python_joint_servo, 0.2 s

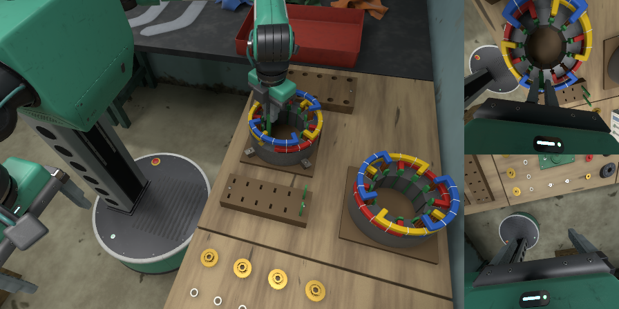R joints 10 123 5 127 -54 82 -147, 372 -397 361, 0 0 -100, 0 -100 0, 110. L joints 82 28 -81 103 -96 96 134, 554 74 168, 0 -1 -100, 87 -49 0, 12. Torso joints 585. Base. Camera 679 -437 729, -26 53 -81, 94 32 -9
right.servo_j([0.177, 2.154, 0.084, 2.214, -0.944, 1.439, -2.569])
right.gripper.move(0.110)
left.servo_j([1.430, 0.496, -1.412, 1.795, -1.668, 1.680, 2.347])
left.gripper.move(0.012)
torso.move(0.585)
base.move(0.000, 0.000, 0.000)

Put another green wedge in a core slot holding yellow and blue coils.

left.servo_j([1.424, 0.495, -1.417, 1.795, -1.675, 1.673, 2.349])
left.gripper.move(0.007)
